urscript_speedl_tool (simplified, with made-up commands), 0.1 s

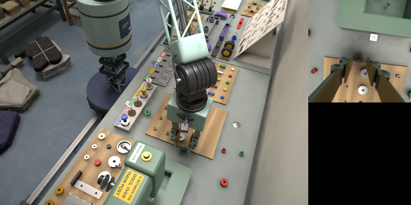R 107 754 443, 0 100 0, -91 0 42, 40. Base. Camera 1590, 0 76 65, 100 0 0

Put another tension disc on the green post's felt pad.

speedl(in_tool([-0.001, 0.000, 0.048, 0.00, 0.00, 0.00]), a=5)
rq_move(197)
set_base([0.000, 0.000, 0.00])
